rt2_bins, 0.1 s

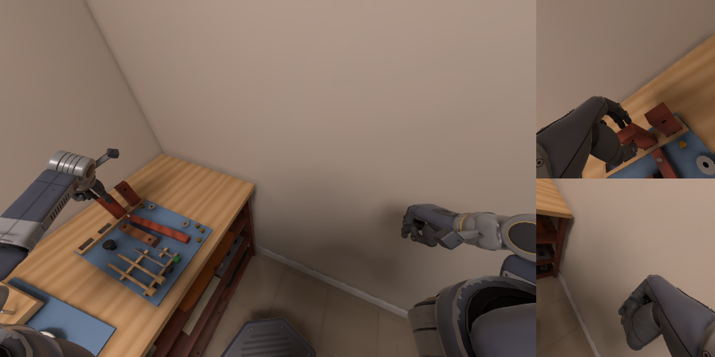R 304 -389 197, -1 0 -100, 100 1 -1, 0, tips 21 44 80, 17 48 124, 6 44 75, -10 40 66, -22 38 59. L 559 546 129, 0 0 -100, -48 -88 0, 32, tips 15 -23 124, 24 -70 125, 6 -70 126, -10 -41 66, -22 -39 59. Base. Camera 113 -6 638, 70 -6 -72, -9 -100 0

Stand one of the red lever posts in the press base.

0 128 128 128 128 128 128 255 128 128 128 128 128 128 128 128 128 128 128 128 128 128 128 129 128 128 128 128 128 170 128 128 128 128 128 128 128 128 128 128 128 128 128 128 128 128 128 128
